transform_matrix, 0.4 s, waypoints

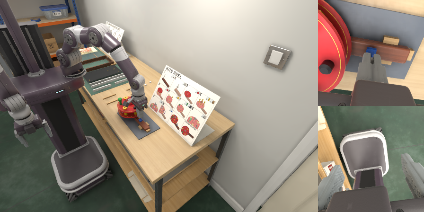R 334 -104 100, 0 0 -100, 0 -100 0, 94. L 459 396 73, 1 0 -100, 100 -1 1, 4. Base. Camera 1119 36 755, -62 46 -64, 60 80 0
right matrix: 1.000 0.000 -0.002 0.334 0.000 -1.000 -0.002 -0.104 -0.002 0.002 -1.000 0.100; gripper: 0.094
left matrix: 0.010 1.000 0.007 0.459 1.000 -0.010 -0.001 0.396 -0.001 0.007 -1.000 0.073; gripper: 0.004
base: 0.000 0.000 0.000

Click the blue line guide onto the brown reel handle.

left matrix: 0.011 1.000 0.003 0.458 1.000 -0.011 -0.002 0.396 -0.002 0.003 -1.000 0.071; gripper: 0.000
